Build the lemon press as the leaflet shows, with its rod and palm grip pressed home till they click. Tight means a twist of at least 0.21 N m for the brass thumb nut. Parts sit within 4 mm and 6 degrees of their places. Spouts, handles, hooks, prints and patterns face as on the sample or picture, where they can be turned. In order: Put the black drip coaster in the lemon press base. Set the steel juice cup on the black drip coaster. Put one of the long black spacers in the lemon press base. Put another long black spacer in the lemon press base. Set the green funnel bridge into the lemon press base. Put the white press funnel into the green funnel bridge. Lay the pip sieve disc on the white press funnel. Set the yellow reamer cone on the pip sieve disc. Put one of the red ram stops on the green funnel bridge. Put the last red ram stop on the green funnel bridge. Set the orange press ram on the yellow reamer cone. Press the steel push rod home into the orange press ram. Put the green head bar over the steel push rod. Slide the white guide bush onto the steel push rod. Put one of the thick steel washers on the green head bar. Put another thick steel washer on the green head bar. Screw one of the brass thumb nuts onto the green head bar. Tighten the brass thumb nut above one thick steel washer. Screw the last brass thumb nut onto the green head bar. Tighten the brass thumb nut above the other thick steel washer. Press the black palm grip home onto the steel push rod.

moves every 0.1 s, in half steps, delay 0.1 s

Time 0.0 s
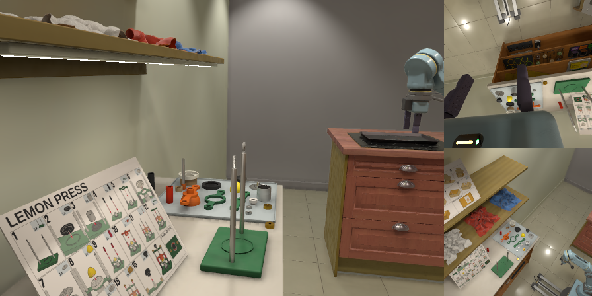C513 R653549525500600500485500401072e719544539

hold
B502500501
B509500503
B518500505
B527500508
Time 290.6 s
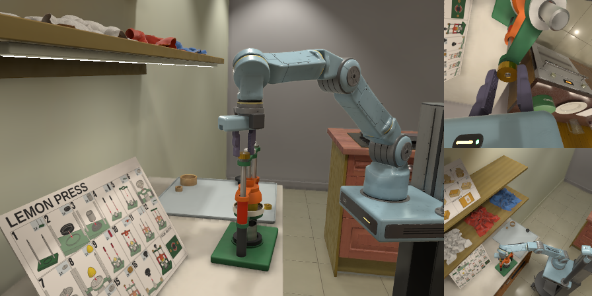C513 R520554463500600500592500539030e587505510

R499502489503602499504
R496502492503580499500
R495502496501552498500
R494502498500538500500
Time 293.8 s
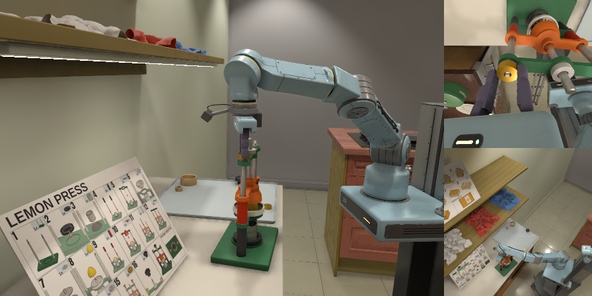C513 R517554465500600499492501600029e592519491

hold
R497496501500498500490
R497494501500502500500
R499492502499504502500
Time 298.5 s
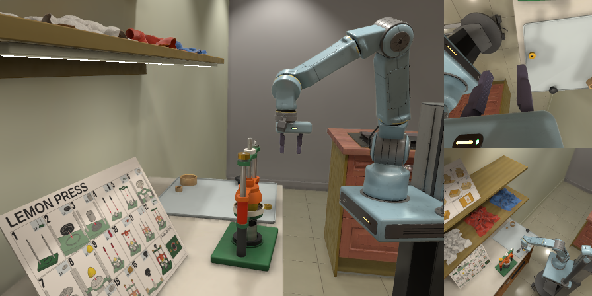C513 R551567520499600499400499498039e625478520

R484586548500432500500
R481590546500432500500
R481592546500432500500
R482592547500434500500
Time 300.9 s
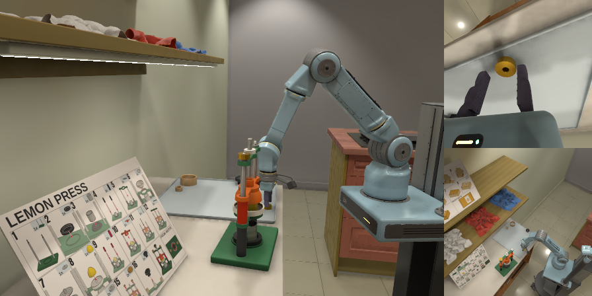C513 R543622548500600500469500405044e581498538

R501510503
hold
hold
R500500500500500500481
hold
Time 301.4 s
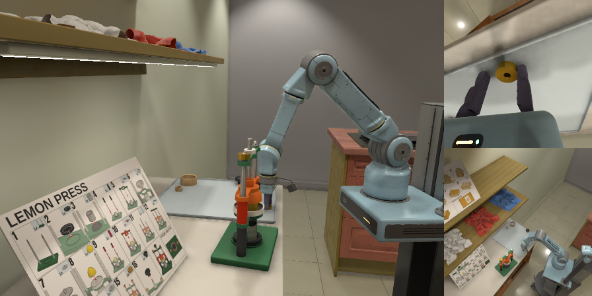C513 R543624548500600500469500405044e579500539

hold
hold
hold
hold
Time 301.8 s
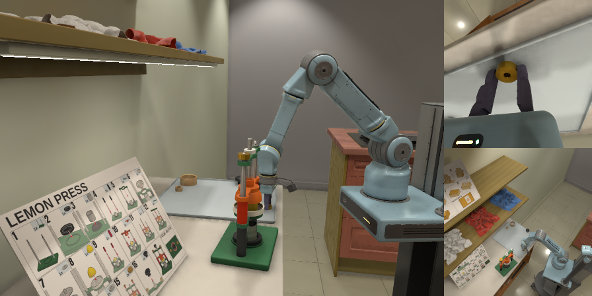C513 R543624548500600500469500405030e579500539

R500500500500500500492
hold
R500498500
R500486500
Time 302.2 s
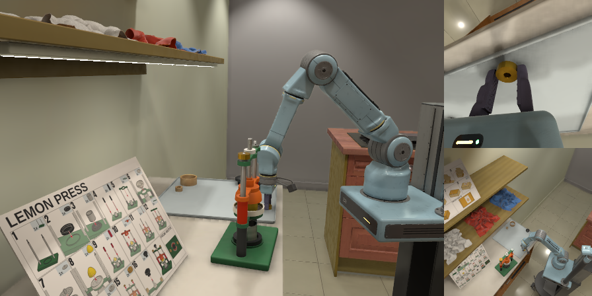C513 R543624548500600500469500405029e579500539

R500470500
R499450497500496500500
R499430491500488500500
R501416479500472500500
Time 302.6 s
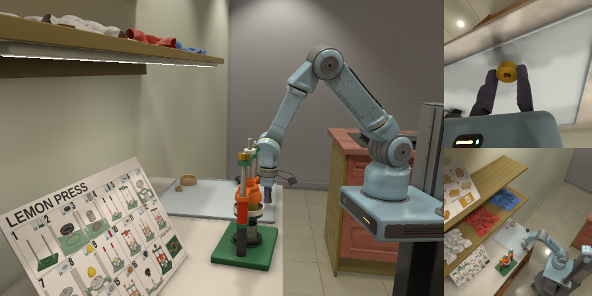C513 R543616548500600500471500404029e583496538

R502408467500456500500
R504406461500448500500e566454498
R505404460500444500500e564458504
R504406461498444499500e559462511
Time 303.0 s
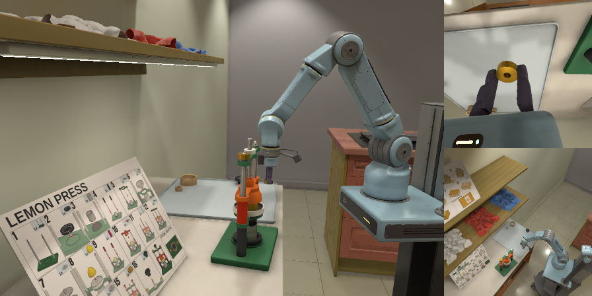C513 R544595541500600500504500400029e597485538

R502404461498444499500e554468516
R503404459500444500500
R502406461500444500500
R499408458500442500500
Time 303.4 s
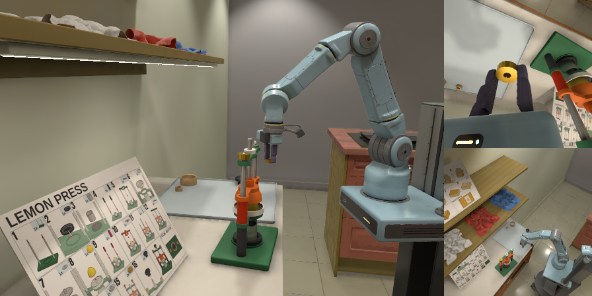C513 R545574532500600500546500411029e610477541

R497414457500440500500
R495426456500436500500
R491438457498436499500
R487454458498436499500
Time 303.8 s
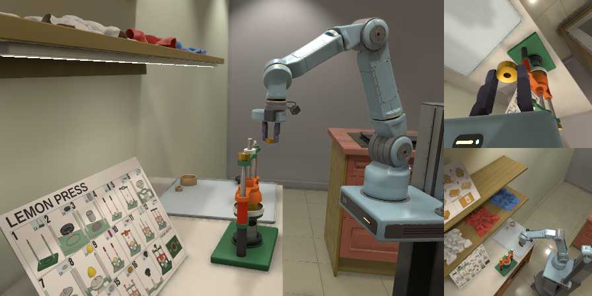C513 R544556522500600500582500442029e616474543

R485464457500436500500
R484472459500436500500
R481480460500436500500
R480486460500436500500
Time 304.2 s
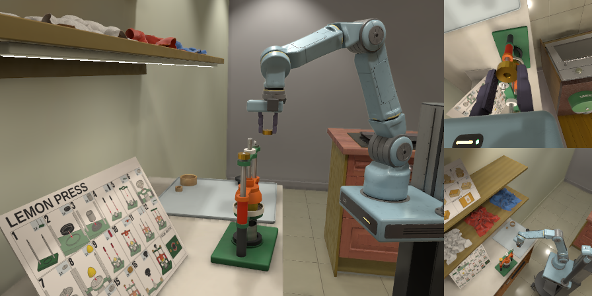C513 R541549514500600500598500481029e614475542

R478492459500436500500
R478494459497436501500
R476496463497438501500
R473498468500444500500
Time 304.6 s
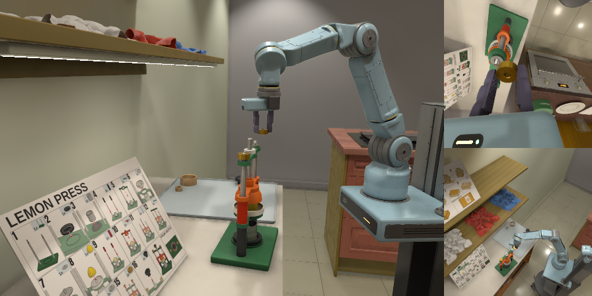C513 R535546504500600500593500536029e608478540

R469504473500452500500
R469510486500470500500
R475510498500488500500
R487506502
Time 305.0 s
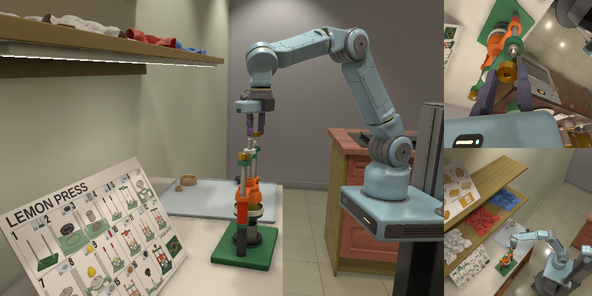C513 R529548499501600500578499562029e600483537

hold
R500500500
hold
R499500502
R503500505
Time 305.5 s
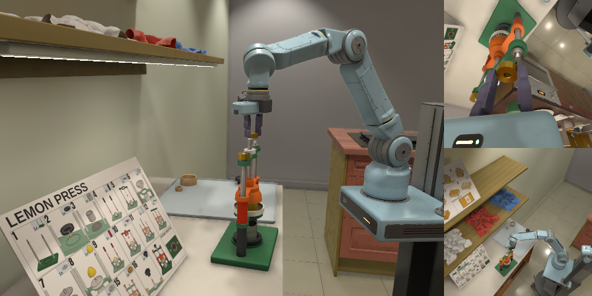C513 R528548500500600500578499562029e599484537

R503502509
R503502511497498501500
R503502509
R503502509500500500500
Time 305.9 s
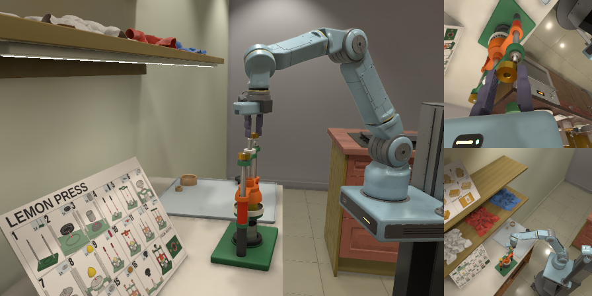C513 R528549502500600499578501563029e600483538

R503502509
R503502509
R504504508
R504508501
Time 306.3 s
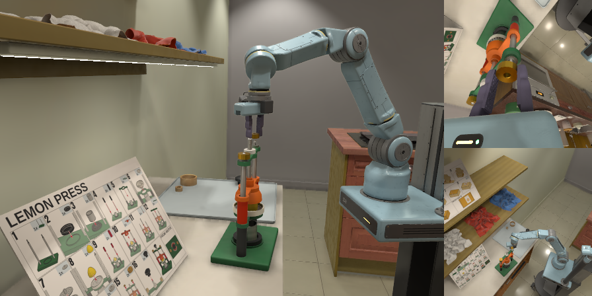C513 R529549504500600500578500563029e601482539

R505510497
R503510497
R503510499
R500512500
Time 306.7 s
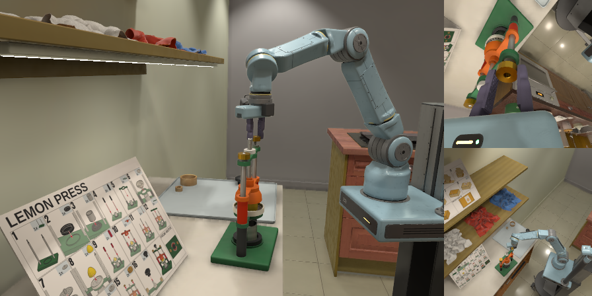C513 R530552503500600500578500563029e601482539

R498512499
R500510500
R500500500
R500498500
hold
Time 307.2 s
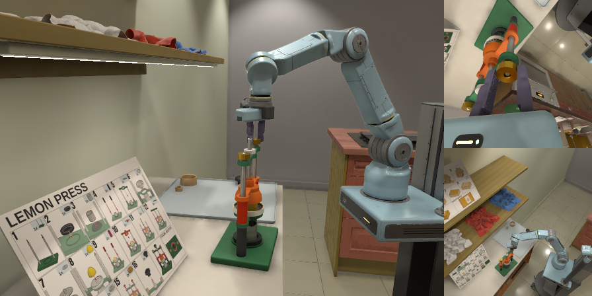C513 R530553503500600500578500563029e600482539

R498494499
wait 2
R498492499
R500494500499500502500
R500500500499504502500
R501502498500522500500
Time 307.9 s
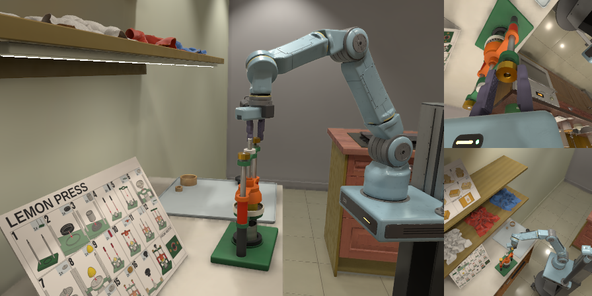C513 R530553503500600500578501563029e601482539

R502500494500544500500
R503500490500570500500
R504500489500590500500
R500500487498600499500
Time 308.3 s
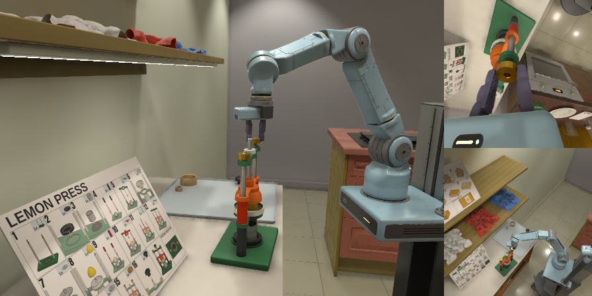C513 R530553502499600500594501535029e602482538

R498500487498600499500
R496500488500602500500
R494500487501606498500
R491500489500606500500
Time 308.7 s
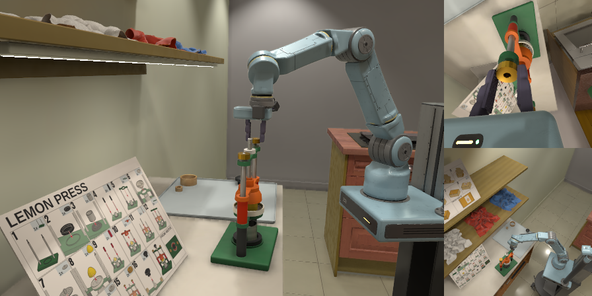C513 R530553500499600499591501459029e603483533

R488500492500604500500
R487500494498606499500
R487502496499610497500e500512466
R485500499501612498500
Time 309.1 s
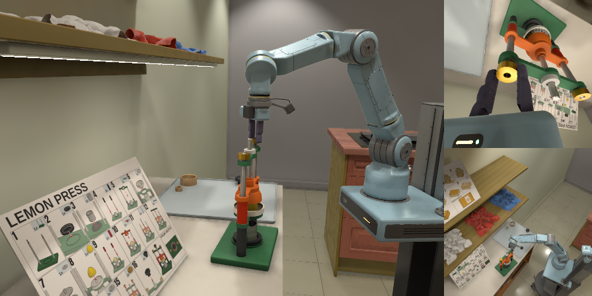C513 R528553498499600499533500406029e603484527

R485500501500610500500
R485500506500612500500
R489500509500612500500
R491502510501610498500
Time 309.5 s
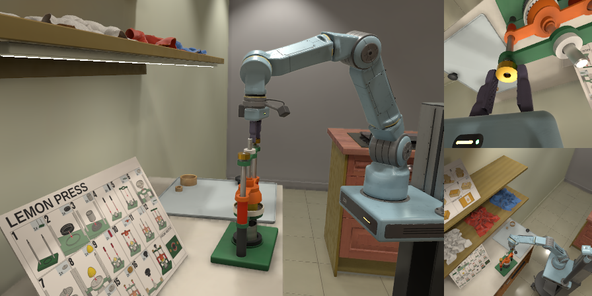C513 R525553498499600500450499413029e603487520

R492500512498610499500
R494500513498612499504
R498500514498610499500e506514468
R500502513500610500500
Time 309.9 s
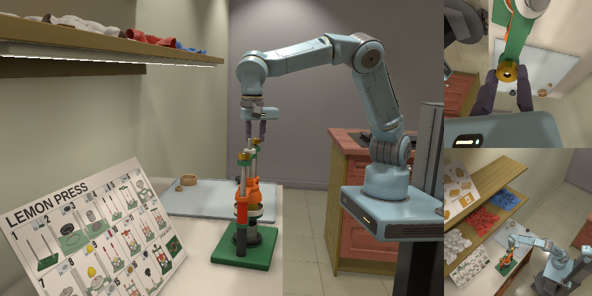C513 R523553500499600500405499470029e603490515

R503500511501610498500
R504500512498612499500
R508502509498610499500
R508502507500610500500
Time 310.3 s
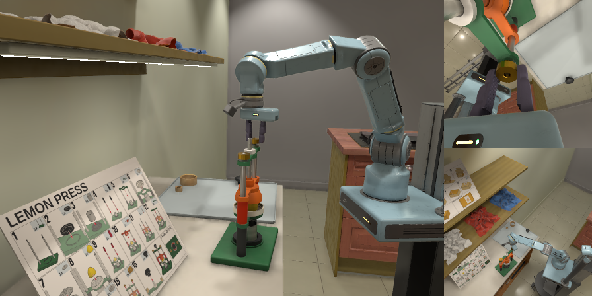C513 R524553504500600500421500561029e605493508

R511502506500612500500
R512502502500612500500
R511500499500610500500
R509500497500600500500e507538452
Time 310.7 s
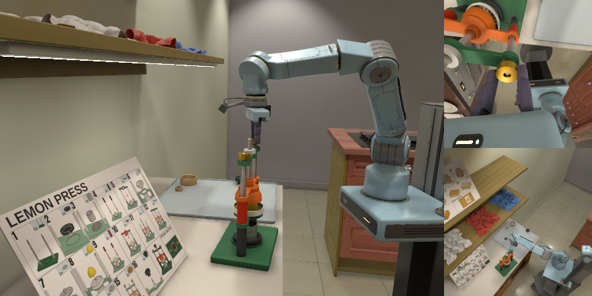C513 R527553505500600500493500600029e608497499

R505502497500576500500e503544453
R503502499500548500500e498540461
R498502499500522500500
hold
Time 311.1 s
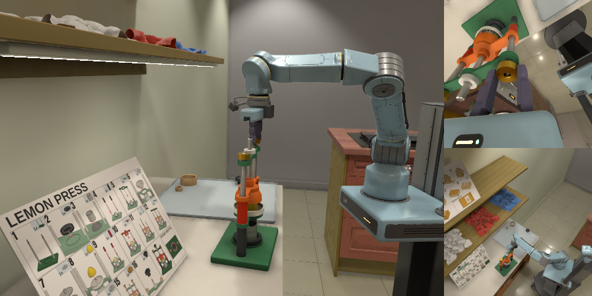C513 R529553504500600500549500587029e609506489

hold
R501500504499498502512
R504500508499494502500e504504495
R502500507500478500500
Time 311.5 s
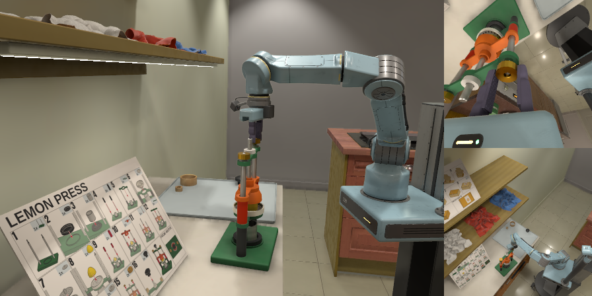C513 R529553504500600500552500586030e610506489

R494502504500456500500
R487500506500426500500
R484500503502404501500
R482500498501396503500
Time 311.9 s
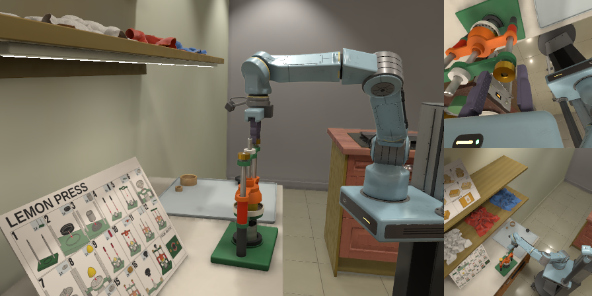C513 R528553506500600500520500598041e609503492

R482500496499392502500
R484498492500392500500
R485498489500390500500
R488500486500390500500
